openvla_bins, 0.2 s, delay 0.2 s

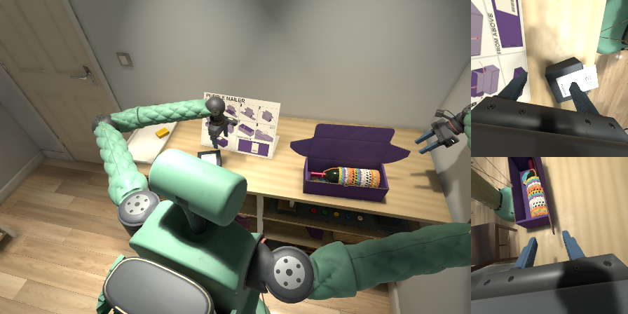R 775 -46 1117, -51 52 68, 18 -71 68, 50. L -73 -83 1334, 8 67 74, -51 66 -55, 84. Base. Camera 1902, -7 -67 -74

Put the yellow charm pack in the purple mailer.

128 128 128 128 128 128 117 83 109 150 130 131 131 195 128 128 128
